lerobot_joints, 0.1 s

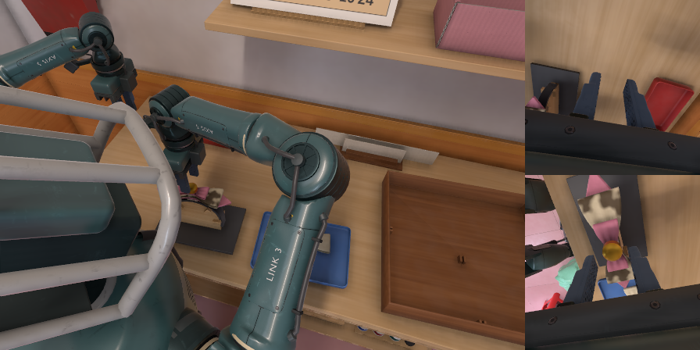R joints 123 -9 -100 87 -56 79 158, 322 135 197, -1 0 -100, 93 38 -1, 40. L joints 147 75 -126 109 -72 104 -35, 368 390 237, 0 1 -100, 92 40 1, 30. Torso joints 357. Base. Camera 43 -272 783, 51 37 -77, 60 -80 1
{"right_j1.pos": 122.8, "right_j2.pos": -9.0, "right_j3.pos": -99.7, "right_j4.pos": 87.1, "right_j5.pos": -55.5, "right_j6.pos": 78.5, "right_j7.pos": 157.7, "right_grip.pos": 37, "left_j1.pos": 146.6, "left_j2.pos": 75.3, "left_j3.pos": -125.5, "left_j4.pos": 109.0, "left_j5.pos": -71.8, "left_j6.pos": 104.5, "left_j7.pos": -34.6, "left_grip.pos": 27, "t1.pos": 356.7, "forward.pos": 0.0, "left.pos": 0.0, "turn_left.pos": 0.0}

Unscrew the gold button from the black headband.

{"right_j1.pos": 122.9, "right_j2.pos": -9.4, "right_j3.pos": -100.9, "right_j4.pos": 87.7, "right_j5.pos": -55.3, "right_j6.pos": 76.9, "right_j7.pos": 162.2, "right_grip.pos": 37, "left_j1.pos": 146.6, "left_j2.pos": 75.3, "left_j3.pos": -125.5, "left_j4.pos": 109.0, "left_j5.pos": -71.8, "left_j6.pos": 104.4, "left_j7.pos": -34.6, "left_grip.pos": 27, "t1.pos": 356.7, "forward.pos": -0.1, "left.pos": 0.0, "turn_left.pos": 0.0}
